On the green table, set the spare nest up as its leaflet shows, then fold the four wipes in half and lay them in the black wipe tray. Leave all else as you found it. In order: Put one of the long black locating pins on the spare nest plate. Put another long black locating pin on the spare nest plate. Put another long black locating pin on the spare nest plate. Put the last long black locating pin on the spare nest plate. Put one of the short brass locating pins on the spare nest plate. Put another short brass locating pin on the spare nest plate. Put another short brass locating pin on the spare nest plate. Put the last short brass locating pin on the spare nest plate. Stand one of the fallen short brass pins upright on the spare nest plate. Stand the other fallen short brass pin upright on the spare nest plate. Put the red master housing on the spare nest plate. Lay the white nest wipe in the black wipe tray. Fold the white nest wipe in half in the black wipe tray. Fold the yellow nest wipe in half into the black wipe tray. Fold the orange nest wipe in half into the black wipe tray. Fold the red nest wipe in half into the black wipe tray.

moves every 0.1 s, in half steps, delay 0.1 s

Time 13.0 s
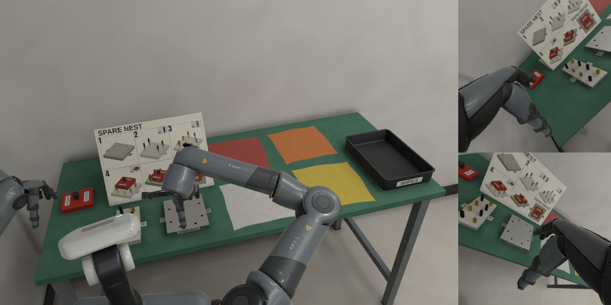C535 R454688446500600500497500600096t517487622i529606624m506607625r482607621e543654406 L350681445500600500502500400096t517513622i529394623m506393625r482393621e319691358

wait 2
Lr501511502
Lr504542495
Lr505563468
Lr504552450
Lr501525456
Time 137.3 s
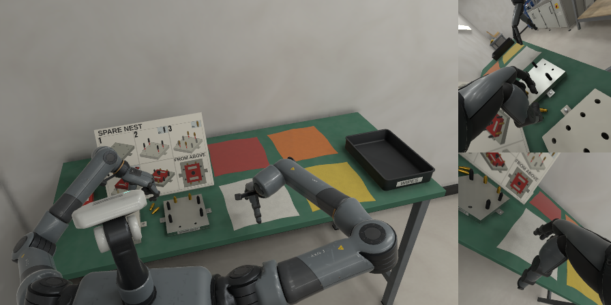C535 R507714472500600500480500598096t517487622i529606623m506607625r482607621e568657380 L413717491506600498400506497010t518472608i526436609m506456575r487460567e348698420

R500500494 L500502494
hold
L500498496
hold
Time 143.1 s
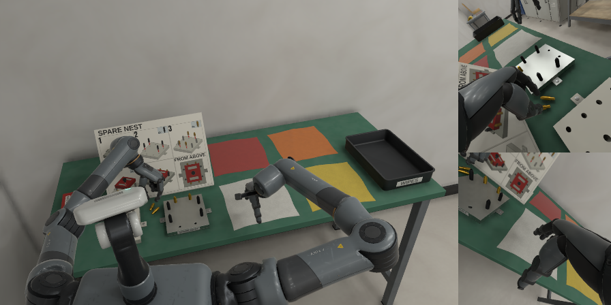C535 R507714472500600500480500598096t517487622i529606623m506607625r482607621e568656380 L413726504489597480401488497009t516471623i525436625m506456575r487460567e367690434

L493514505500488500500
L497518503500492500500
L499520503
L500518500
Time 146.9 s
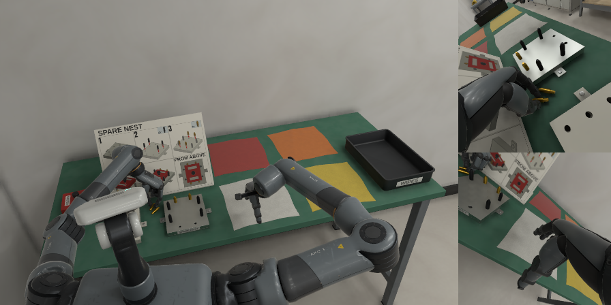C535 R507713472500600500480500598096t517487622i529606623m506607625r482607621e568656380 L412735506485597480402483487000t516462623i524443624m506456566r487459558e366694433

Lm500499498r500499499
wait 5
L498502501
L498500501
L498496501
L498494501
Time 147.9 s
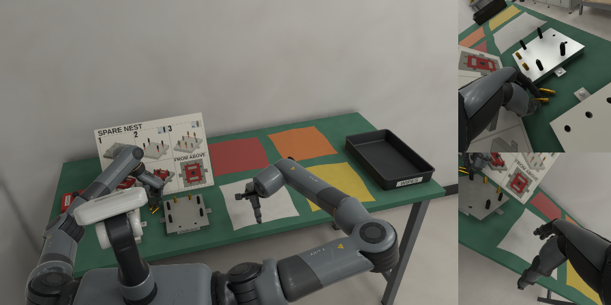C535 R507714472500600500480500598096t517487622i529606623m506607625r482607621e568656380 L412735506484597480403482487000t516462623i524443624m506455564r487458557e366694433

L500490500
L500492500t502497499i500502499
L500492500t500500501i500501499m500500502r500500502
L500492500t500499500i500502499
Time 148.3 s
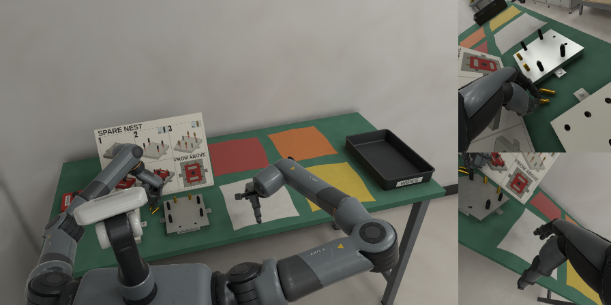C535 R507714472500600500480500598096t517487622i529606623m506607625r482607621e568656380 L412733506484597480403481487000t517458621i524447623m506455564r487458557e366693433

L500494500t499504502i500497502m500501511r500502510
Lt500500502i500499502
Li500501501
Lt500497500i499504500
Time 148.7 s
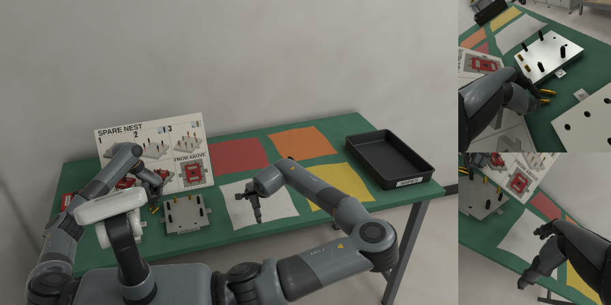C535 R507714472500600500480500598096t517487622i529606623m506607625r482607621e568656380 L412732506484597480403481487000t517460623i524444625m506457573r487460565e366693433

L499500498t500504500i500498500
Lt500510500i501493500
L500498496502502499500
L501498493501504497500e490498496
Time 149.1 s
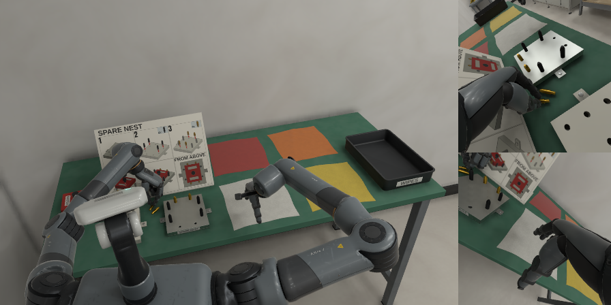C535 R507714472500600500480500598096t517487622i529606623m506607625r482607621e568656380 L412732506484597480403481487000t517463624i524444625m506456575r487460567e366693433

L502498490503504497500
L503496488503506497500
L503496486503508497500
L504496483503508497500
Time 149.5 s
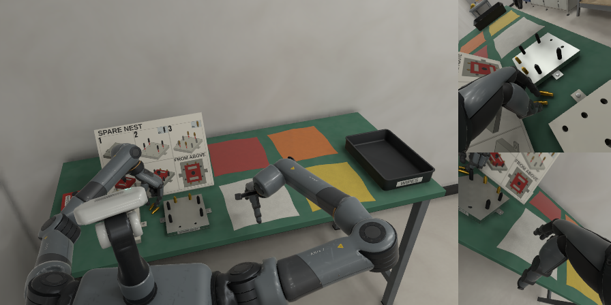C535 R507714472500600500480500598096t517487622i529606623m506607625r482607621e568656380 L412731503486597483402484491005t517469624i525439625m506456575r487460567e362694431

L503496481503508497500
L504496483505510496500
L504498483506510498500
L503500481504508498500
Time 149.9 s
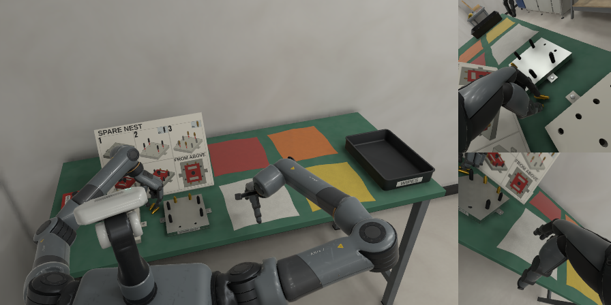C535 R507714472500600500480500598096t517487622i529606623m506607625r482607621e568656380 L413731500487598487401487497005t517469624i525439625m506456575r487460567e359696429

L504500483504508498500
L503506486504508498500
L503508488502506499500
L501512493
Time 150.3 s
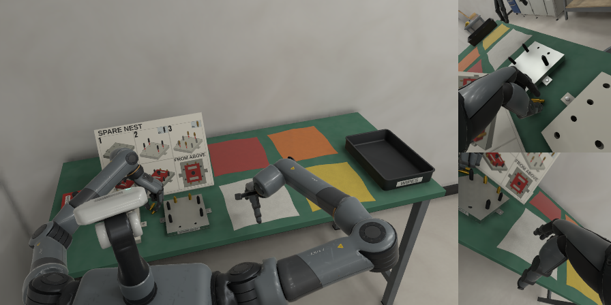C535 R507714472500600500480500598096t517487622i529606623m506607625r482607621e568656380 L414732496487599491401488503005t517469624i525439625m506456575r487460567e357698427

L501514497
L500512500
L500508500
hold
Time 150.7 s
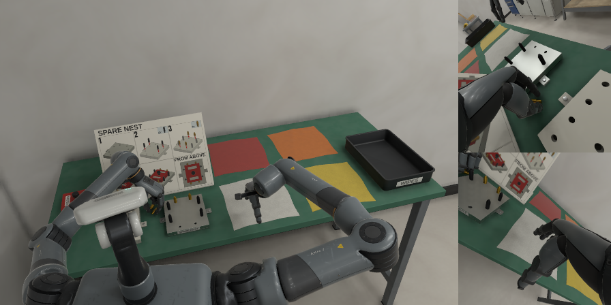C535 R507714472500600500480500598096t517487622i529606623m506607625r482607621e568656380 L414734496487599490401488503005t517469624i525439625m506456575r487460567e357699427

hold
hold
L500502500t500493500i500505500
L500504500
L500504500t500493500i499505500
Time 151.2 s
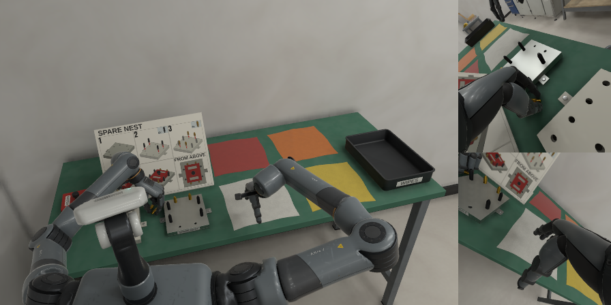C535 R507714472500600500480500598096t517487622i529606623m506607625r482607621e568656380 L414735496487599490401488503001t517466624i525441625m506456575r487460567e357699427

Lt500494500i499506500
Lt500499500i499506500
Lt500497499i499504499
Lt501493497i500506497m500500499r500500499
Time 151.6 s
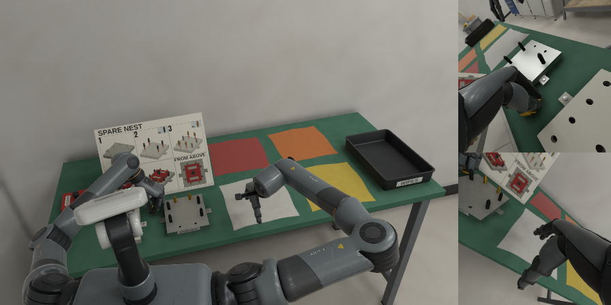C535 R507714472500600500480500598096t517487622i529606623m506607625r482607621e568656380 L414735496488599490401488503000t517462625i524445626m506456575r487460567e357699427

Lt501491497i499506497m500500497r500500497
Lt502490497i500503497
Li500502498m500500497r500500497
L497502499i500503497m500500497r500500497
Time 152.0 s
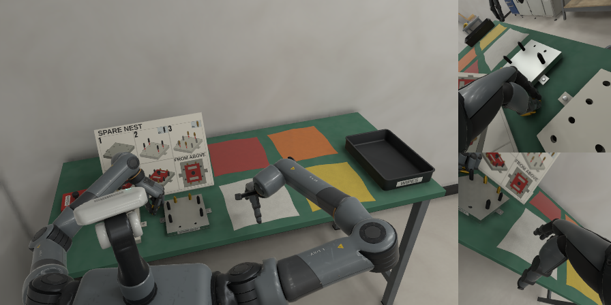C535 R507714472500600500480500598096t517487622i529606623m506607625r482607621e568656380 L414735496487599490401488503000t516461624i524447625m506456572r487460564e357699427

L498502496t502493498i500505498m500500497
L499502492
L495502489i500506498m500500498r500499498
L495502487
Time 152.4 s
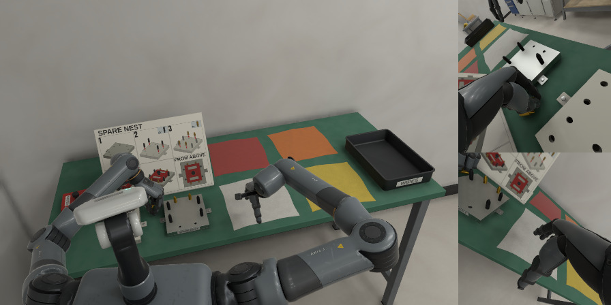C535 R507714472500600500480500598096t517487622i529606623m506607625r482607621e568656380 L414735495487599491401488503000t516458623i524447624m506456569r487460562e356699426

L494504485
L494504485i500503499
L495502487t501496499
L495500489i500504498
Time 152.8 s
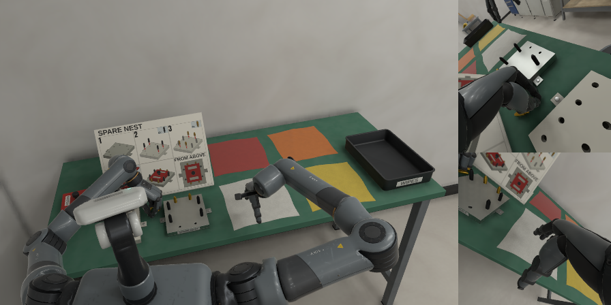C535 R507714472500600500480500598096t517487622i529606623m506607625r482607621e568656380 L413735492487599490401488503000t516457623i524448624m506456568r487459560e353700424

L496498491t502494498i500506498m500500499
L497498493i499507497m500500498r500499499
L498500496t502492497i499508497m500500497r500499498
Lr500499498
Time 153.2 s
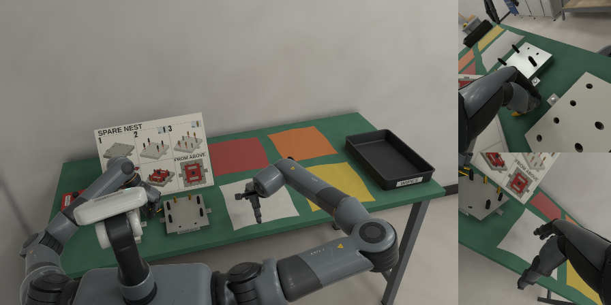C535 R507714472500600500480500598096t517487622i529606623m506607625r482607621e568656380 L412735490487599490401488503000t516457623i524448624m506456567r487458560e351701423

Lt502499500i500502500m500499498r500499498
Lt502500500i500501500m500499500r500500499
Lm500500502r500501502
hold
L500496500t501502500i500498500m500501504r500501503
L500490500t501509500i501492500m500500506r500501505
